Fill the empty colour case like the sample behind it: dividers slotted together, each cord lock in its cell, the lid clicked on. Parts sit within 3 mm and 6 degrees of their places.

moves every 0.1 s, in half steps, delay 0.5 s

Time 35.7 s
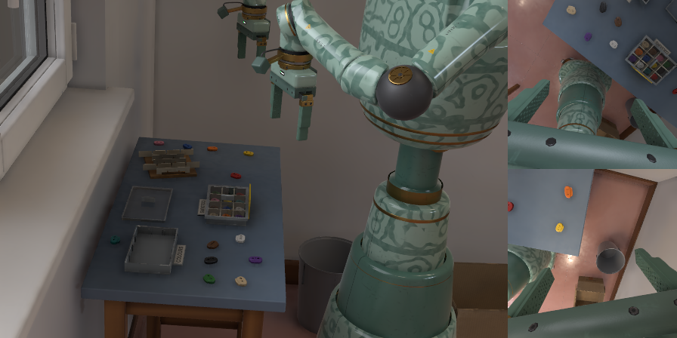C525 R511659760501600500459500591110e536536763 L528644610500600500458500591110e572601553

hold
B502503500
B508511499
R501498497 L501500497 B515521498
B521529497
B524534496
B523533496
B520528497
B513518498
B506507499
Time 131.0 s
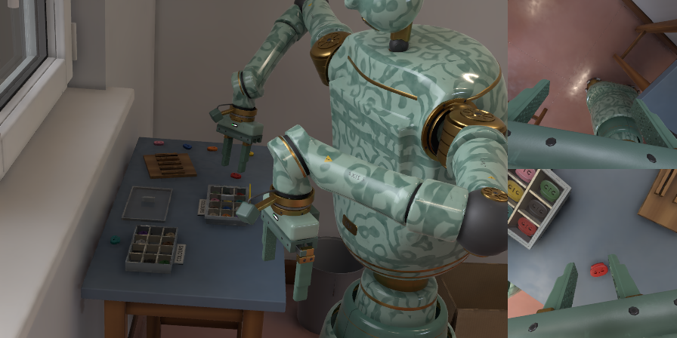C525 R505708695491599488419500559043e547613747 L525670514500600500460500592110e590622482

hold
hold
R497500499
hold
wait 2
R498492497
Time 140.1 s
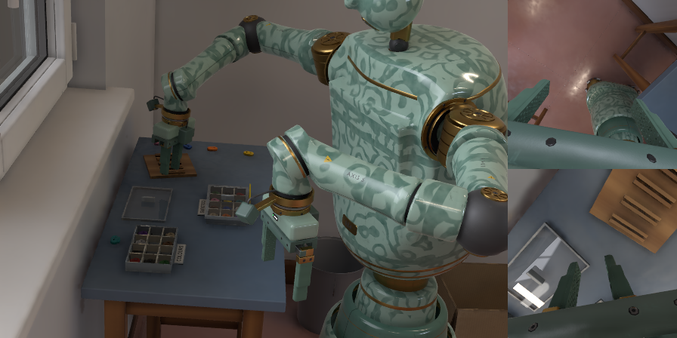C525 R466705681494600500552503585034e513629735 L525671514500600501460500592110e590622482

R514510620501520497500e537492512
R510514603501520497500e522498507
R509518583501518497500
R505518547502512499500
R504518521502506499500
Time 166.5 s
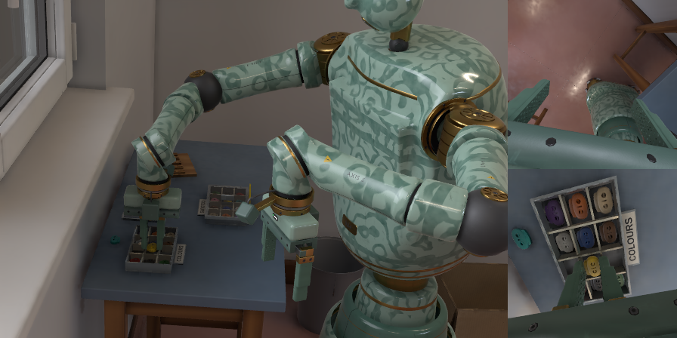C525 R464711596501600501600499500032e483647665 L525671514500600500460500592110e590622482

R504482521500536500500
R507486543498558501500
R511490567498576501500
R513490585500586500500
R511492598502590499500
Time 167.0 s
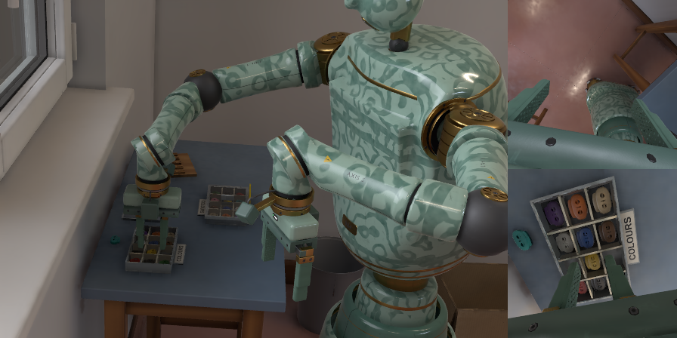C525 R464710596501600501600499497034e483646665 L525671514500600500460500592110e590622482

R510492603502592499500
R508494607500590500500
R506496608500586500500
R504498608500586500500e536474591
R500498610502586499500
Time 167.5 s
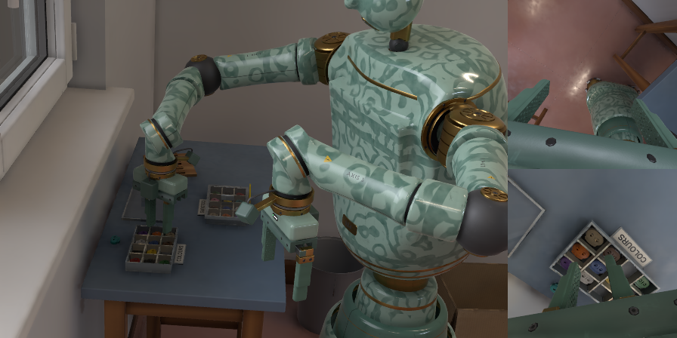C525 R467706612500600500579500438034e482642680 L525671514500600501460500592110e590622482

R499498611502586499500
R499498611500584500500
R498498609500582500500
R495498609500584500500
R492500608500584500500
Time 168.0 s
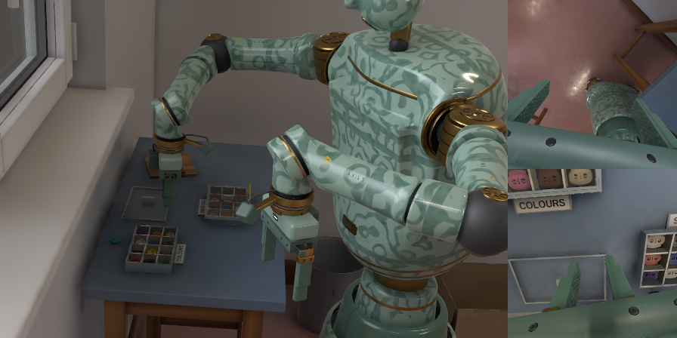C525 R468705641500600500508500400034e489636706 L525671514500600501460499592110e590622482

R489500610502584499500
R488502609502582499500
R486502610500582500500
R486502610500582500500
R483502609500584500500
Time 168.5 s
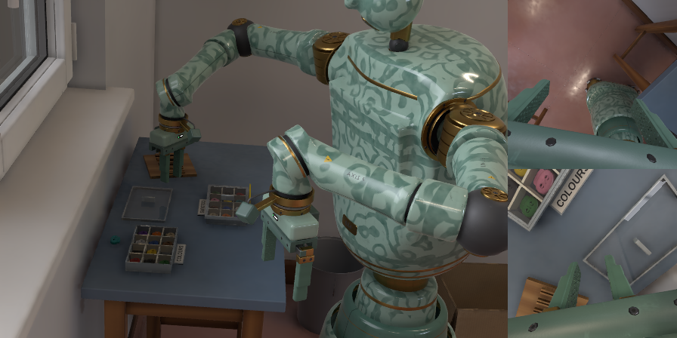C525 R467705671500600500434500425034e504631727 L525671514500600501460499592110e590622482

R479502607501584502500
R478504608501586502500
R479506602500584500500
R477506604500586500500
R474508599501588502500
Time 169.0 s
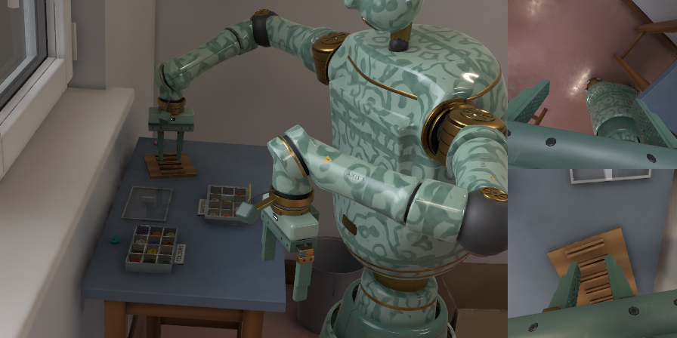C525 R463706700501600500400501492034e518627738 L525671514500600500460500592110e590622482

R474510591501588502500
R477512575500580500500
R483514554500568500500
R490516528501546502500
R497514509501524502500
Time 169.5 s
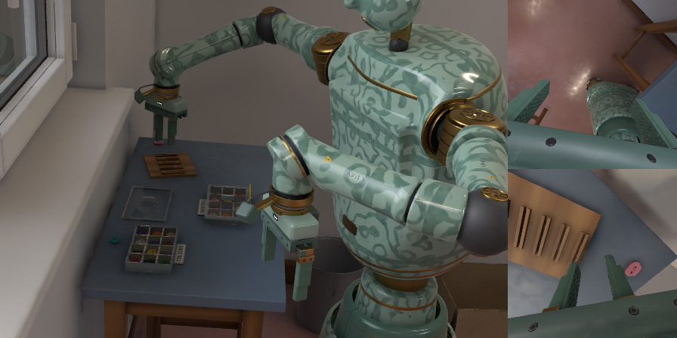C525 R457707728500600500426500567034e523625740 L525671514500600500460500592110e590622482

R498508501
hold
hold
R502500499500500500500
hold
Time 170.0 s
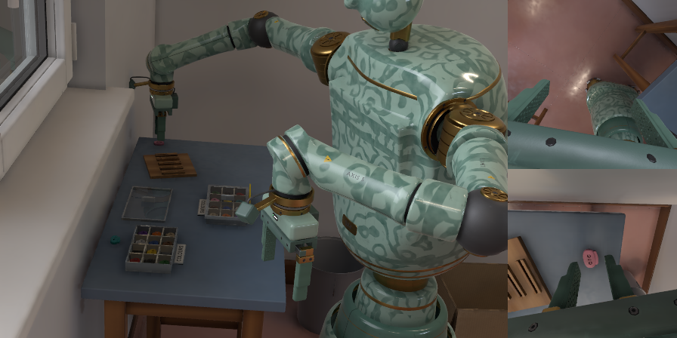C525 R452712743500600500479500598034e519628738 L525671514500600500460500592110e590622482

R501506497500504500500
R499512496500508500500
R499514498
R500512500500502500500
hold
R502502499500500500466
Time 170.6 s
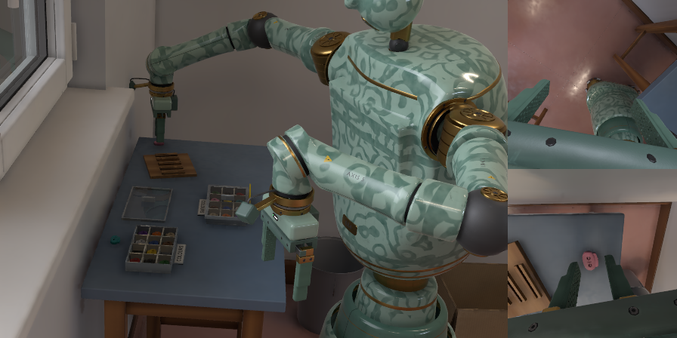C525 R452712743500600500480500598034e518628738 L525671514500600500460500592110e590622482

hold
hold
hold
R500498500
R501488497500498500500
